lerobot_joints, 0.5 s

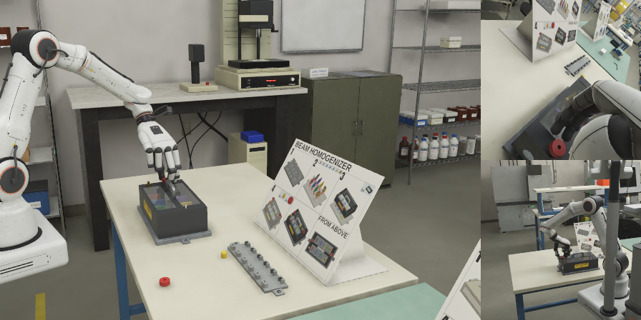R joints -20 20 103 -63 90 99, 576 48 113, 1 0 -100, 1 -100 1, 37, tips 20 38 177, 34 96 178, 9 97 178, -14 58 87, -31 57 79. Torso joints 529. Camera -135 -1315 625, 58 76 -29, 80 -60 0
{"j1.pos": -20.3, "j2.pos": 19.5, "j3.pos": 102.6, "j4.pos": -62.7, "j5.pos": 89.8, "j6.pos": 98.6, "grip.pos": 27, "thumb_x.pos": 20.2, "thumb_y.pos": 38.1, "thumb_z.pos": 176.6, "index_x.pos": 33.6, "index_y.pos": 95.6, "index_z.pos": 178.1, "middle_x.pos": 8.8, "middle_y.pos": 97.2, "middle_z.pos": 177.7, "ring_x.pos": -14.1, "ring_y.pos": 57.5, "ring_z.pos": 86.8, "little_x.pos": -31.0, "little_y.pos": 56.6, "little_z.pos": 79.0, "t1.pos": 528.6}

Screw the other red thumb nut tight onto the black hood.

{"j1.pos": -16.5, "j2.pos": 10.9, "j3.pos": 105.4, "j4.pos": -64.2, "j5.pos": 90.0, "j6.pos": 88.1, "grip.pos": 26, "thumb_x.pos": 21.4, "thumb_y.pos": 38.0, "thumb_z.pos": 176.7, "index_x.pos": 33.7, "index_y.pos": 95.2, "index_z.pos": 178.2, "middle_x.pos": 9.1, "middle_y.pos": 94.8, "middle_z.pos": 178.2, "ring_x.pos": -14.0, "ring_y.pos": 56.8, "ring_z.pos": 92.5, "little_x.pos": -29.6, "little_y.pos": 55.7, "little_z.pos": 84.2, "t1.pos": 528.5}
